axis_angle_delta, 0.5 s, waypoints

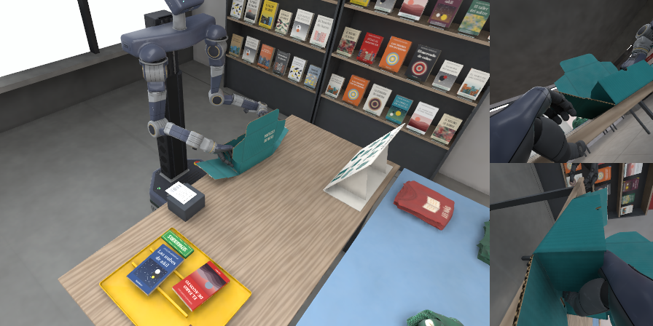R 526 -135 19, 67 4 -74, 7 99 12, 0, tips 16 42 122, 21 54 126, 3 53 126, -13 54 120, -28 53 109. L 434 240 10, 62 -66 -43, -30 31 -90, 42, tips 15 -18 125, 21 -75 125, 4 -75 125, -12 -76 122, -27 -78 109. Base. Camera 1273 -1070 1088, -44 61 -66, 77 63 7

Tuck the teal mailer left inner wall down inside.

right position: -0.1 0.2 -1.3; rotation: -0.39 -0.82 0.42 1.0; thumb: 0.3 2.9 -1.5; index: -0.2 -2.0 -0.9; middle: 0.1 -0.9 -0.5; ring: 0.0 0.0 0.0; little: 0.1 -0.1 0.0
left position: 4.6 -0.2 0.0; rotation: 0.73 0.48 0.49 0.5; gripper: 3.2; thumb: -0.1 -0.1 -0.1; index: 0.0 0.0 0.0; middle: 0.0 0.1 0.0; ring: 0.0 0.0 0.0; little: 0.0 0.0 0.0
base: 0.0 0.0 0.0
